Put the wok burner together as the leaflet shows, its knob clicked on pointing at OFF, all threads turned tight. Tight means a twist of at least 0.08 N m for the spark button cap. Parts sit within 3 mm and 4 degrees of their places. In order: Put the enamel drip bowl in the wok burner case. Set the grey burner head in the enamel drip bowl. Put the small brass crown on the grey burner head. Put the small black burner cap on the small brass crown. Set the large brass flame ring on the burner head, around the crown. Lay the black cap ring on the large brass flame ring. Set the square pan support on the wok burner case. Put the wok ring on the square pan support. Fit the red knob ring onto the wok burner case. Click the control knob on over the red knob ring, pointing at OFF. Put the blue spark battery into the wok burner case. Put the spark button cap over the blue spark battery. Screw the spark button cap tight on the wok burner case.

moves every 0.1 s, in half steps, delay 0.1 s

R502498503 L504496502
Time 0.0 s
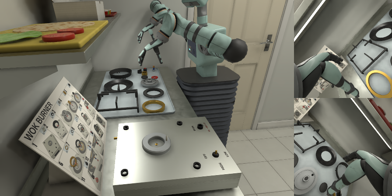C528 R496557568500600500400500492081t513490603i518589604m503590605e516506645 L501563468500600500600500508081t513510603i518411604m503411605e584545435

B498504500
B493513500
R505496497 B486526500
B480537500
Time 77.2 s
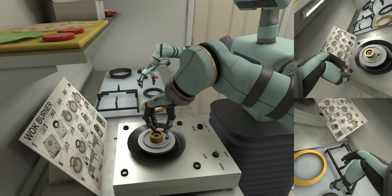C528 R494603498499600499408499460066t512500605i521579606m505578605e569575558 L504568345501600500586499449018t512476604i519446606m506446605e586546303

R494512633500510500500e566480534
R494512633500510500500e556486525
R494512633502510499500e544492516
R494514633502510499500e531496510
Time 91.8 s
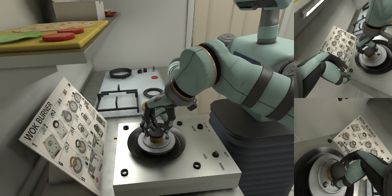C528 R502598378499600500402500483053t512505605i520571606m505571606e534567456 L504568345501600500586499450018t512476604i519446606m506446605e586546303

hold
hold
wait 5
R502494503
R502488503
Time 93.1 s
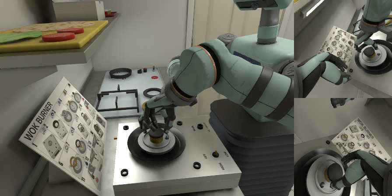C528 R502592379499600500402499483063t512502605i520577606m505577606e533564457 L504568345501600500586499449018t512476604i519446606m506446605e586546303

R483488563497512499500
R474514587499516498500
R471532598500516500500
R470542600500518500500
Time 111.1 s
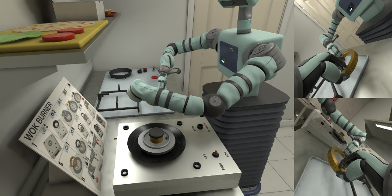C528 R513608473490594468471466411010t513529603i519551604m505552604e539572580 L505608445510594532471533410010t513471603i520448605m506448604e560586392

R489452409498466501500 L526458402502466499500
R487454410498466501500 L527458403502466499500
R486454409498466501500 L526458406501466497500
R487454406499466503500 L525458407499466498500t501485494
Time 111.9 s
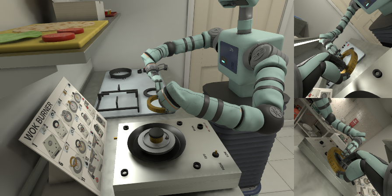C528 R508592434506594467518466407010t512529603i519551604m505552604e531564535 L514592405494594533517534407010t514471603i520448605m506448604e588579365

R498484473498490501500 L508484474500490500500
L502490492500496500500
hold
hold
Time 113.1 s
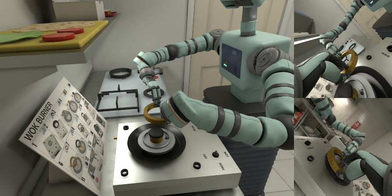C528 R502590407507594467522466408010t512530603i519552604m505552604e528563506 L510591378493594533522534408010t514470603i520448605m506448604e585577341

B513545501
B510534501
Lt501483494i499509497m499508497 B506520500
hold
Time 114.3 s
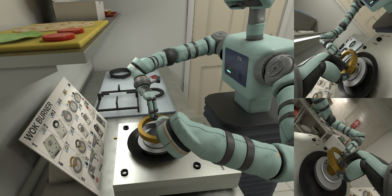C528 R500590391508594467522466409010t512530603i519552604m505553604e525563490 L507591362493594533522534408010t514470604i520448605m505448605e582577325

hold
R504496502
L503496501
hold
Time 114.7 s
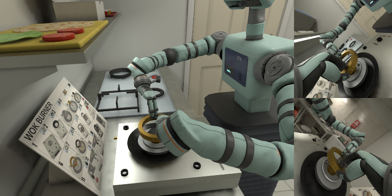C528 R500590391508594466522466409010t513530603i519552605m505553604e525563490 L507591363493594533522534408010t514470604i520448605m505448605e582577325

R503498505 L502498503
R501510509496500500500 L501506509496500500500
R497522511494500501500 L499516510494500501500
R499528510494500501500 L498524508
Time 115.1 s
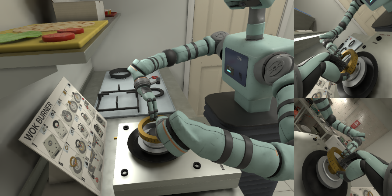C528 R499593392507593464522464409010t513530603i519552605m505553605e525566491 L507593364493595531522531408010t513470604i520448605m505448605e582578326

R501528506 L500526507498500501500
R502520503 L502520503
R504510502 L504512502
R505504504 Lt500482493
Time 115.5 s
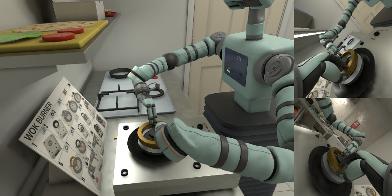C528 R499599393507593463522463410010t513530603i519552605m505553604e526570492 L506599364492595530522531407010t513470604i520448605m505448605e582581327

hold
L502496503
R502494503
hold
hold
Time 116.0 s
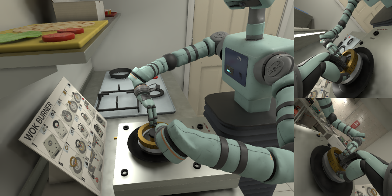C528 R499599393507593463522463410010t513530603i519552605m505553604e526571492 L506599364492595530522531407010t513470604i520448605m505448605e582581327

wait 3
R504494507 L503494505
hold
R503496505 L503494505
hold
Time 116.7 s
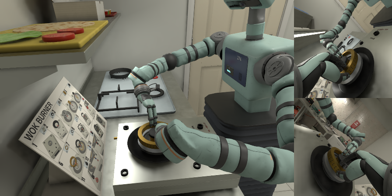C528 R499599393507593463522463410010t513530603i519552605m505553604e526571492 L506599364492595530522531407010t513470604i520448605m505448605e582581327

hold
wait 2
R504496502 L503496501
R503496501
R503498501 L503498501
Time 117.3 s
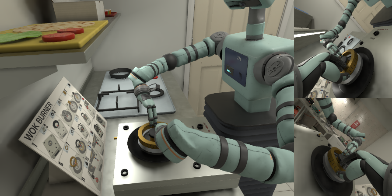C528 R499600393507593463522463410010t513530603i519552605m505552604e526571492 L506599364492595530522531407010t513470604i520448605m505448605e582581327

R504500502 L503500501
R504504502 L504504502
R502504503 L504506502
R502504503 L502506503
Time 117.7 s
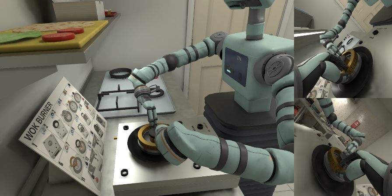C528 R499601393507593463522463410010t513530603i519552605m505553604e526572492 L506601364492595530522531407010t513470604i520448605m505448605e583582327

R504504502 L502504503
R504500502 L504500502
hold
R502496503
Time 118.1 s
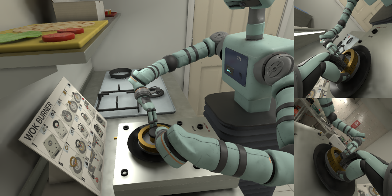C528 R499603393507593463522463410010t513530603i519552605m505553605e526572491 L506602364492595530522531407010t513470604i520448605m505448605e583583327

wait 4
R504498502t501509497i499496499m500495498 L502496503t501489496i499505498m500505498
R504496502t500502500i500499500m500499500 Lt500498500i500501500m500501500
Rt500499500i500501500m500501500 L503494501t500501500i500499500m500499500
Rt500499500i500501500m500501500 Lt500501500i500498500m500498500
Rt500498500i500502500m500502500 Lt500501500i500498500m500498500
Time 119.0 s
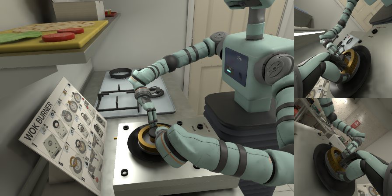C528 R499603393507593463522463410013t512528604i519554605m505554605e526573491 L506602364492595530522531407013t513472604i520447606m505447605e583583327

Rt500498500i500502500m500502500 L502496503t500502500i500498500m500498500
Rt500498500 Lt500503500i500497500m500497500
Ri500500499 Lm500498500
Rt500497500i501500500 Lt500503500
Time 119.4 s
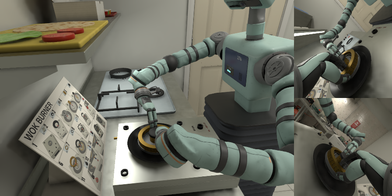C528 R499603393507593463522462410017t512526604i519555604m505556605e527573491 L506602364492595530522531407020t513475604i520443605m505444605e583583327

Rt500496501
Ri500501501m500501500 Lt500502500
R503496505 L503496501
Ri500501500 Lt500501500
Rt501499500 L503496501m500499500
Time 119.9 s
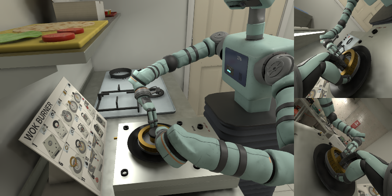C528 R499603393507593463522462410022t512522605i520556605m505557605e526573492 L506602364492595530522531407022t513477604i520443605m505443605e583583327

R502496503 L503496501
R501494506 L503494501t500501500
R501490506 L503490501
R502482503 L503482501
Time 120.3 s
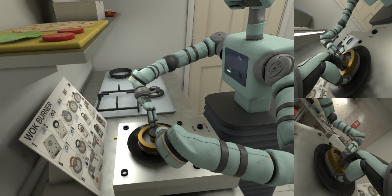C528 R499602393507593463522462410023t513521605i520557605m505557605e526572492 L506601364492595530522531407023t513478604i520443605m505443605e583582327

R504474502 L501472502
R504466502 L502456503
R503458510 L503442512
R504450530 L502430531497502499500
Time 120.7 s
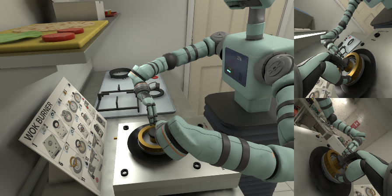C528 R499595394507593463522463410023t513521605i520557605m505557605e525569493 L506593364492595530522531407023t513478604i520443605m505443605e582578326

R505458560503502501500e485476557 L502440559
R503484593504502500500e489490589 L501476594497502499500
R505506615504502500500e497506606 L501508617497502499500
R506518622505504501500 L500520623497504499500
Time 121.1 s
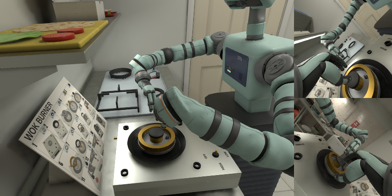C528 R499592412506594465521465409023t513521605i520557605m505557605e523567513 L506587383494596527520528406023t513478604i520443605m505443605e576577328

R506520622507504500500 L501522622497504499500
R506520622506502499500 L501524622497504499500
R508522621506502499500 L501524622498504501500
R505520620506502499500 L502522624498502501500
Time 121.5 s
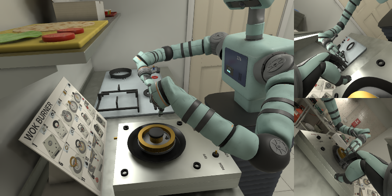C528 R500596439504595469518469407023t513521605i520557605m505557605e528569536 L506593409495597525517525405023t513478604i520443605m505443605e565583338

R505520620506502499500e540498585 L502522624497502499500e447528568
R506520622507502500500 L501524622496504500500e447528577
R506520622507502500500 L500524623
R505520620506502499500 L501524622498502501500
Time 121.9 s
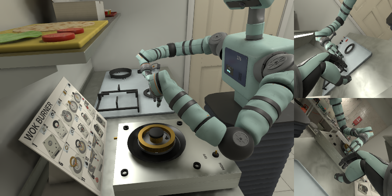C528 R501601465503596473516473405023t513521605i520557605m505557605e539568555 L506598436496597522516522404023t513478604i520443605m505443605e554587353

R505522620506504499500 L501524622497504499500
R505520620507504500500 L501524622497504499500
R505520620507502500500 L500524620497502502500
R506520617506502499500 L500524620497502502500e476508606
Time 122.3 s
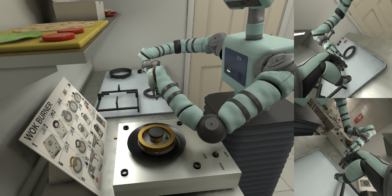C528 R501606492502597477513477404023t513521605i520557605m505557605e552566569 L505604463497598519513519403023t513478604i520443605m505443605e545588373

R506520617506504499500 L502524619497504499500
R504520618507504500500e544474532 L502526619498504501500
R505518613507502500500 L502524615497502502500
R505516601506502499500 L502520603497502502500
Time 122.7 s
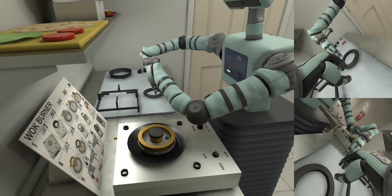C528 R502611518502598481511481402023t513521605i520557605m505557605e562561576 L505610489499599516510516402023t513478604i520443605m505443605e541587398

R504512583504502500500 L501516585
R503508561504502500500 L501512562e501476562
R503504537 L502508538498500501500e497472539
R503500517503500501500 L500502516e498480520
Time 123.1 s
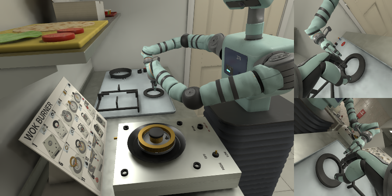C528 R502613533502599483509483402023t513521605i520557605m505557605e566560578 L505613504499599515509515402023t513478604i520443605m505443605e541582411

R503498505 L502498503e498488508
Le499494503
hold
hold
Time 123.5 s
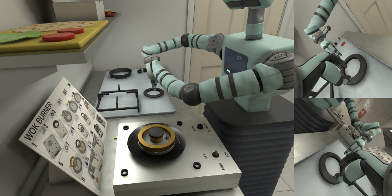C528 R503614534501599484509484402023t513521605i520557605m505557605e566560579 L505613505499599515509515402023t513478604i520443605m505443605e541580412

L502498499
hold
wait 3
L502496496
R501496495 L503496494
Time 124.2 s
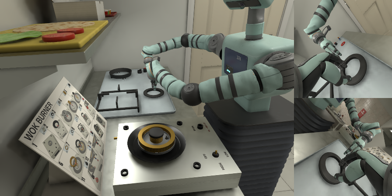C528 R502614534501599484509484402023t513521605i520557605m505557605e566560579 L505614505499599515509515402023t513478604i520443605m505443605e541580412

R500498493 L503498494
hold
R503496498
hold
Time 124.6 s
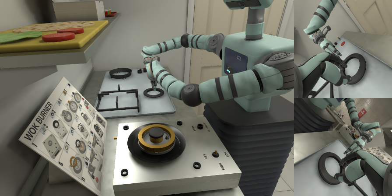C528 R502614533501599484510484402023t513521605i520557605m505557605e566560578 L505614505499599515509515402023t513478604i520443605m505443605e541581411

Rt500498500i500502500m500502500 Lt500503500i500497500m500498500
R502506499t500494500i500506500m500506500 L503506498t500506500i500494500m500494500
R503520501 L504518500503500501500m500495500e501502502
R505532501 L505532501e501502502
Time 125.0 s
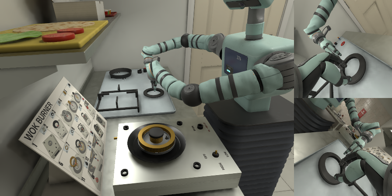C528 R502615533501599484509484402030t513518605i520561605m505561605e566561578 L505615505499599515509515402031t512482604i520439605m505439605e541581411

R504540500 L505540501e503504505
R504542500 L505540501e503502505
R503534501 L503534498e501498506
R502524499 L503524498e501498506
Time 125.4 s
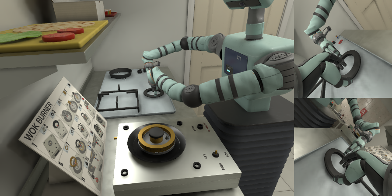C528 R503625534502599484509484402035t513516604i520563605m505563605e565566577 L506625506498599516509516402035t512484604i520437605m505437605e541582411

R503516498 L503514498e501498506
R503506498 L503506498e499496505
Le498492504
R502498499
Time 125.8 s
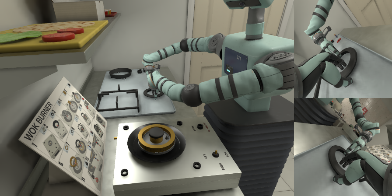C528 R503628534501599484509484402035t513516604i520563605m505563605e565568577 L506628506498599516509516402035t512484604i520437605m505437605e541580412

Lt500501501
hold
R503498498
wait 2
R502500499t500503500i500498500m500498500 L502502499t500498500i500503500m500502500
Ri500499500m500499500 Lt500497500i500502500e500496504
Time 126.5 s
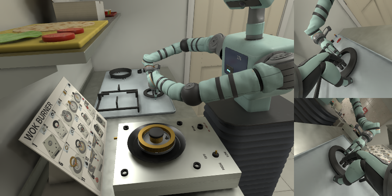C528 R503628534501599484509484402035t512516604i520563605m505563605e565568577 L506628506498599516509516402034t513484605i520437605m505437605e541580412

R502502499t501509499i500496500m500496499 L502504499t501490498i499505499m500504499
R502502499500500500500t502517496i499493499m500493498 Lt502482496i499508498m500508498
Rt502522494i499491498m500491497 Lt502478494i499510498m500509497
Rt501517495i499492498m500492498 Lm500508498
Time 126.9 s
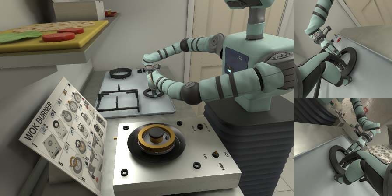C528 R503629534501599484509484402019t513525603i520557605m505557604e565568577 L505628505498599515509515402018t514475603i519444604m505444604e541579412

Rt499492502i501503501m500503502 Lt499507502i501496502m500496502
Rt500499501i500500501m500501501 Lt499499501i500499501m500500501
Rt501508498i500496499m499497499 Lt500491498i500504499m500504499
Rt501516495i499492498m499492497 Lt501484495i499508498m500509497
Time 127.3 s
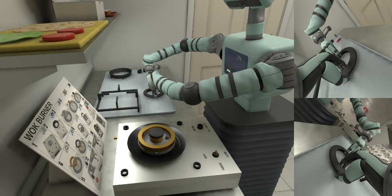C528 R503628534501599484509484402020t513524604i520557605m506557605e565568577 L506628506498599516509516402019t513475604i520443605m505444605e541579412

Li499507498
Rt501517495i499492498m500493498 Lt501482494i499508498m499509497
hold
Ri499492498m500493498
hold
R502496499 L502498499
hold
R501494497 L502496499
R501492497 L502492499
